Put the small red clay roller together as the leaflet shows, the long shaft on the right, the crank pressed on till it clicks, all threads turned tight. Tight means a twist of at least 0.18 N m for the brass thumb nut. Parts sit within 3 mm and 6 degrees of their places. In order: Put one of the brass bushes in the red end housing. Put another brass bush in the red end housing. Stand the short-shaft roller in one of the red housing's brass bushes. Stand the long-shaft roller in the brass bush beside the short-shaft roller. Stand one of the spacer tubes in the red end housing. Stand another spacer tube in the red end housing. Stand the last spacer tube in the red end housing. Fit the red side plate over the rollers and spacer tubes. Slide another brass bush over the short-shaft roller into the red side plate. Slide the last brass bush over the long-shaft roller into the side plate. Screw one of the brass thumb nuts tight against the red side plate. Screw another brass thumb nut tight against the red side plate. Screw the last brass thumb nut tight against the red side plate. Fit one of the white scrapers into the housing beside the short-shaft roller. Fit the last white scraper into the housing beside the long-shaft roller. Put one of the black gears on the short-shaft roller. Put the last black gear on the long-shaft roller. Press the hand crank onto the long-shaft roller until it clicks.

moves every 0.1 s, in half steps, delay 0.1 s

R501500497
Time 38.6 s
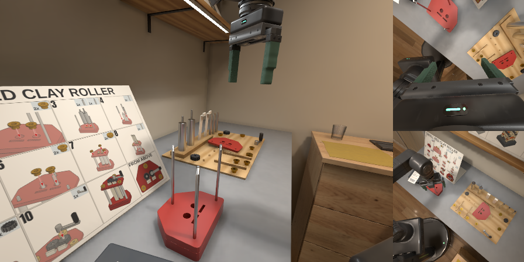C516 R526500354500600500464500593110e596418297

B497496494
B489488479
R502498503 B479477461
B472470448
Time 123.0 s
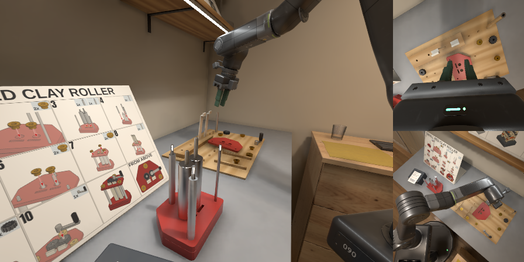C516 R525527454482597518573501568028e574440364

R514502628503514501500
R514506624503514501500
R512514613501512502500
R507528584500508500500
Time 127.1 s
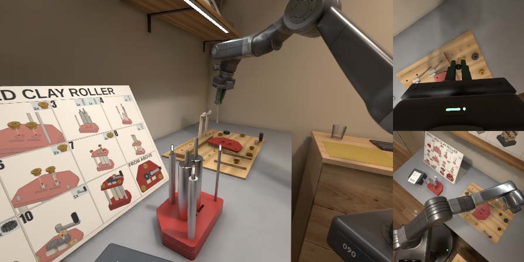C516 R526527475483596521577500564012e571452378

R486470367499484498500
R486470367498482501500
R486470367498482501500
R487470369500484500500
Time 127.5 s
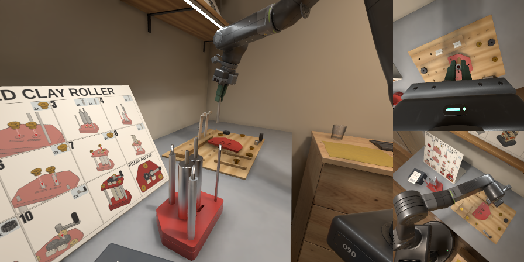C516 R523520447481596518568500573012e576436358

R486470367499484498500
R484468368497484499500
R485468370498484501500
R487468369498482501500
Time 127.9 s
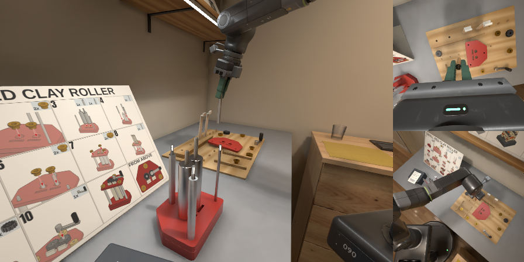C516 R520514419479596516559500581012e584426339

R486468367500482500500
R484468368500484500500
R484468368497484499500
R484468368497484499500
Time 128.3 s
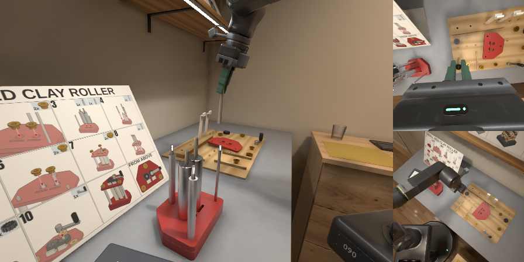C516 R517508391477596514549499587012e595420323

R484468368498482501500
R486468367498482501500
R485470370498484501500
R485474375500484500500
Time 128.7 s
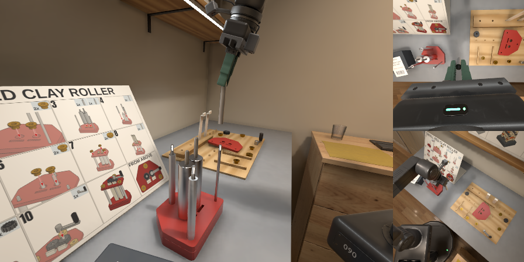C516 R514501362475596510537500593012e606418314

R486488392499486498500
R489502416497490499500
R491518448498494501500
R494528473498496501500
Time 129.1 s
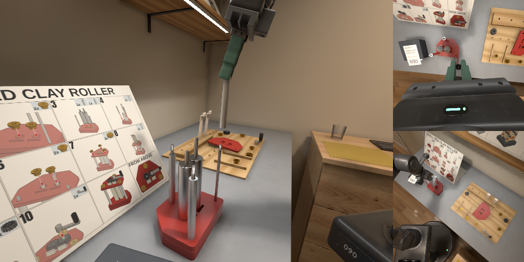C516 R512499340475597508528499596012e612418312

R499526491
R499518498
R500508500
hold
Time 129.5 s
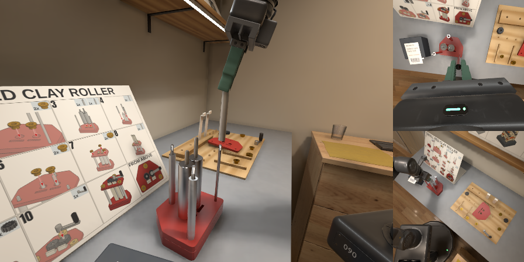C516 R511504336475596507526500596012e611418312

hold
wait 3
R500500500
R501502502
hold
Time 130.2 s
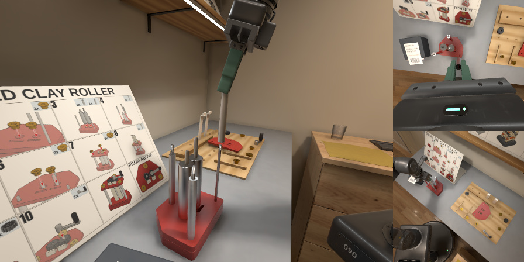C516 R511504336475596507526500596012e611418312

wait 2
R499500498
R499502498
R499506498
R502510499
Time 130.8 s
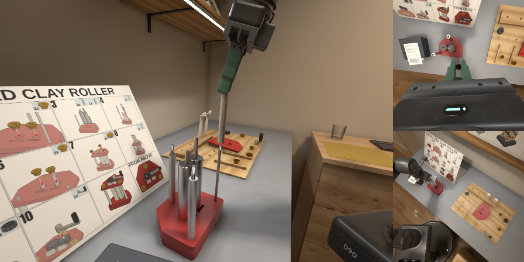C516 R511505337475596507526500596012e610418312

R502512499
R500512500
hold
hold
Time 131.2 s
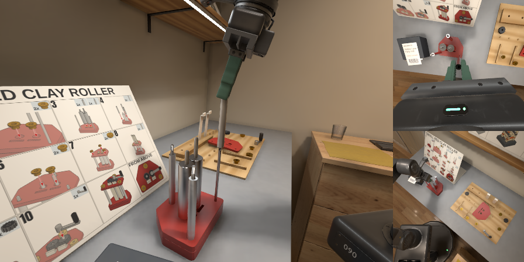C516 R511508336475596507526500596012e609418312

hold
R502510499
R502522499
R502542499
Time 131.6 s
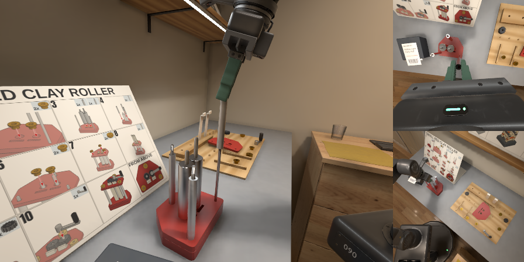C516 R511509336475596507526500596012e609418312

R500556500
R500564500
R500566500
R502568499
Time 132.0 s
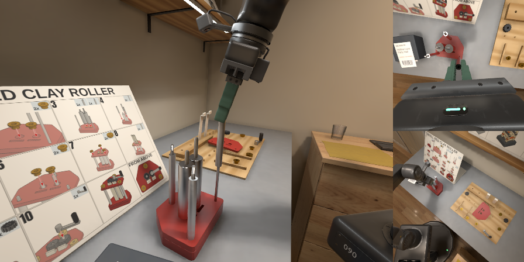C516 R511520337475597507526500596012e604418312

R502566499
R502560499
R502550499
R502536499
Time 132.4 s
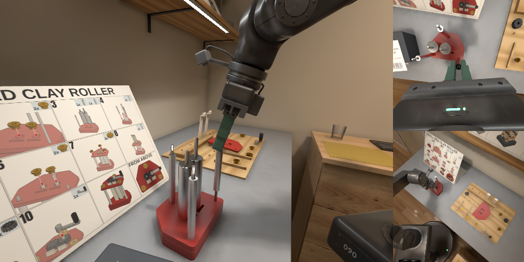C516 R511534336475597507526500596012e595419313

R502522499502500499510
R500510500
hold
hold
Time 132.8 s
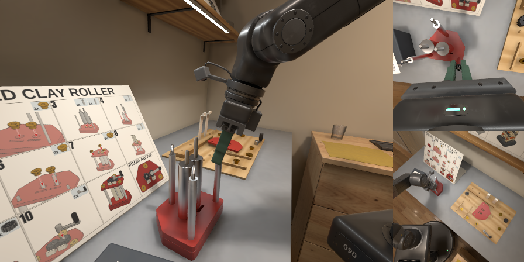C516 R511540336475597507526499596022e590420313

hold
R502500499
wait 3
R502486499
R503470501500502500500
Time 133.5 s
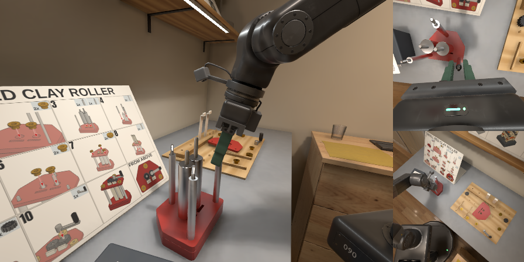C516 R511540336475597507526499596022e590420313

R506452503498508497500
R511442507495514491500
R516450523490524487500
R521468544489534485500
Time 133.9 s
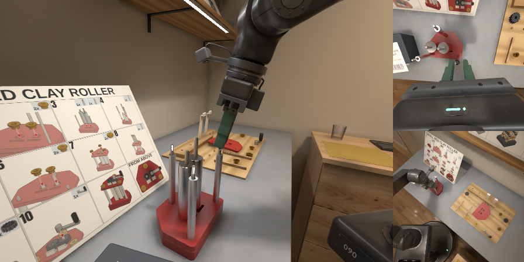C516 R512529338480598507534501594022e596419313

R526492568488542484500
R532508588488550484540
R534520598487554485540
R535526600483554487540
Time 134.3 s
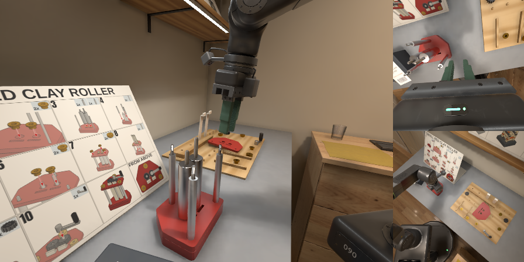C516 R518528354492600502563503578022e593420316

R535530600482554489540
R533532601482554489536
R532532599482552492500
R531532598481552495500
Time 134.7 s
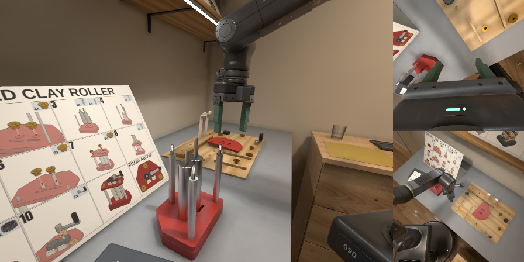C516 R525535376499599489589506546084e583423328

R530530596482552497500
R529530594483552498500
R529530594482552501500
R527530595480550502500
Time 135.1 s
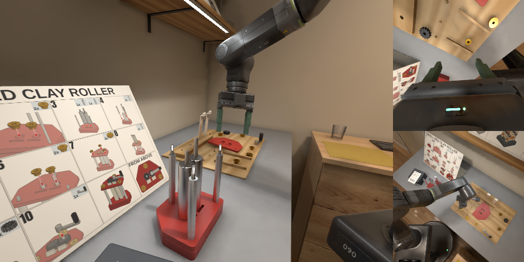C516 R531542397494597476599508507084e577430345

R526530596480550505500
R526532596482552508500
R525536594483550510500
R522540586483546510500
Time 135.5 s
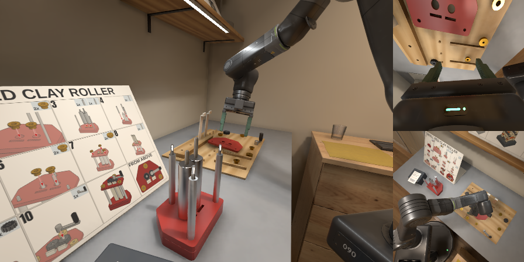C516 R536549418479592467594510468084e577439364

R515546565487534510500
R509544539491520508500
R505534516496510505500
R502522503
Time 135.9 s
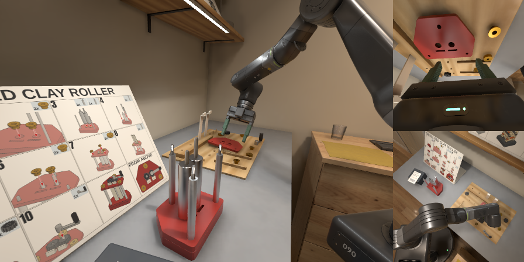C516 R539558430466587464584511448084e579449379

R499510498
hold
hold
hold
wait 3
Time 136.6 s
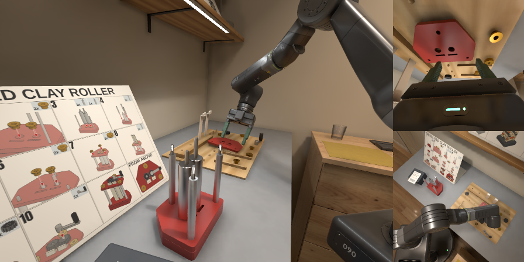C516 R539561431465587464584512447084e579451381

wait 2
R502506496
R502514496498498501500
R501522497
R501526497
R501522497
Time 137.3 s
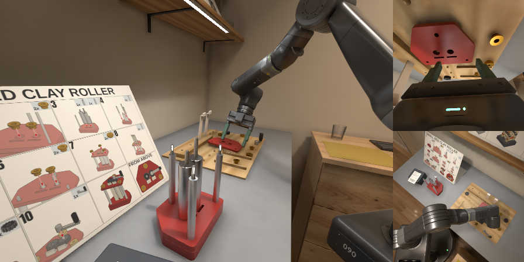C516 R539563430465586463584512448084e578452382

R501514497502500499460
R499508498502500499460
R501506497500500500460
hold
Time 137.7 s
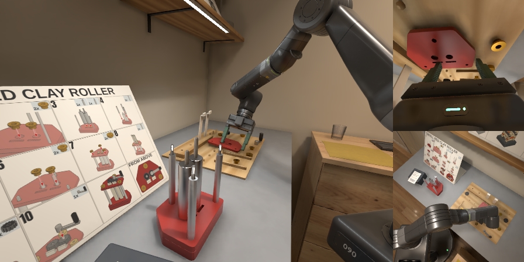C516 R539567430465587464584512448083e578453383

R501506497499500498460
R501506497499500498490
R501506497499500498490
R501506497499500498490
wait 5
R501494497
R501480495
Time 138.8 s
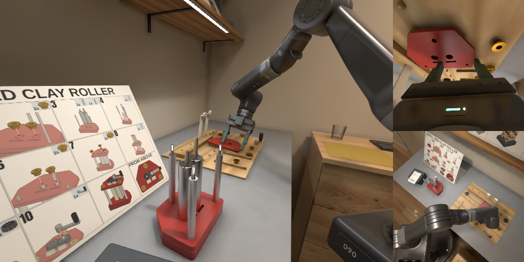C516 R539566430464586464584513448075e578454384

R495454484501494497500
R488434468502484499500
R476428438500468500500
R466432413499456498500
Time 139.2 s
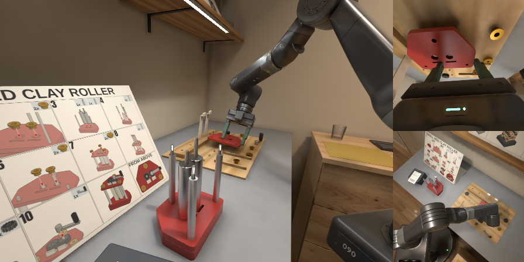C516 R538559427468587462587511452075e578449379

R460436398499450498500
R460440394499448498500
R461446396499446498500
R461448400499448498500
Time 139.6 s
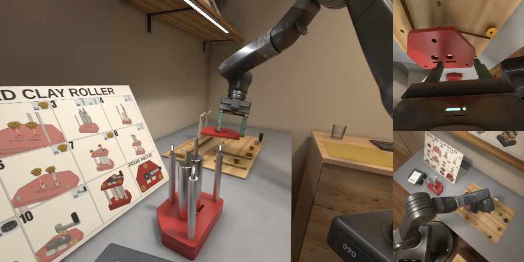C516 R530545407484587453598510485075e573441365

R462448402500450500500
R464448405500450500500
R465450407500450500500
R464452410499452498500
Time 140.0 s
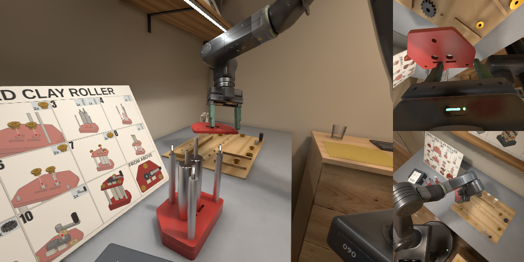C516 R522535386505587451597508523075e568436351

R466454413501454497500
R467454415502456499500
R465454416500456500500
R466456418500456500500
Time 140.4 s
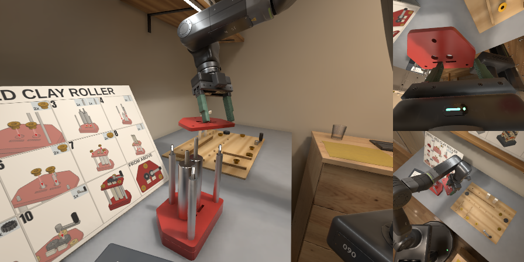C516 R514525367523587456583506556075e565433339

R467460420500456500500
R469464423500458500500
R473478433500464500500
R480494445500472500500
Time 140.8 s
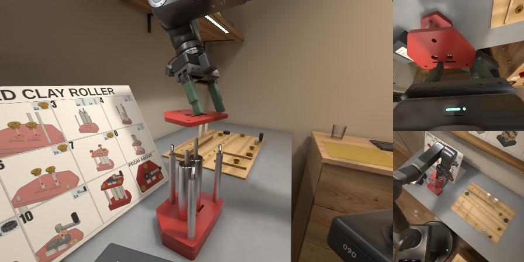C516 R507517350537587467560505580075e562432328

R488510468500482500500
R495522484500492500500
R500522496
R501514497499498503500
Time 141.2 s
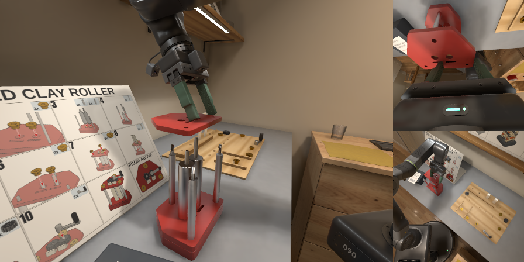C516 R503519342542587473548504588075e558434324

R502506499
hold
hold
hold
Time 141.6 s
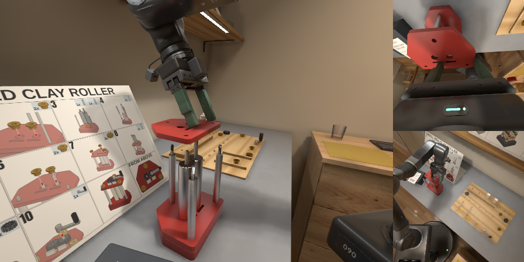C516 R503521342541587473547505588075e558434324

hold
R503496498
hold
R503496498
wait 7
R506496490
R510498478
R515498466500502500500
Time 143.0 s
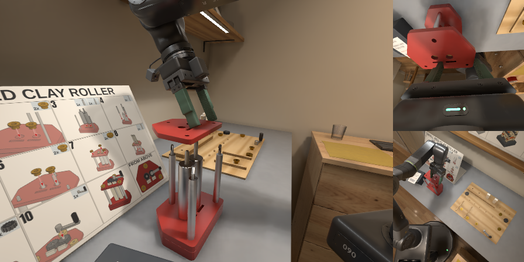C516 R504521341541587473547504588075e558434324

R516498460
R514498464
R510498473
R506502487
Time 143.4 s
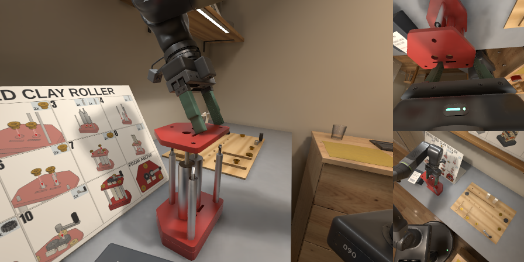C516 R507522333542587473548504588075e562432320

R502510496
R502518499
R502520499
R502518499
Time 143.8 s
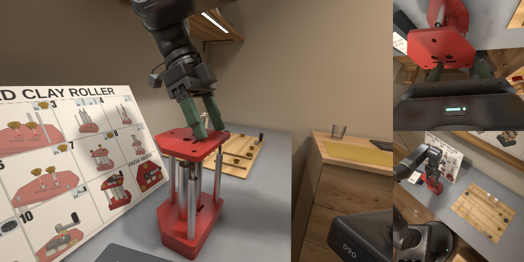C516 R507525333542587473548504588075e561432320

R502516499
R502514499
R502510499
R502504499
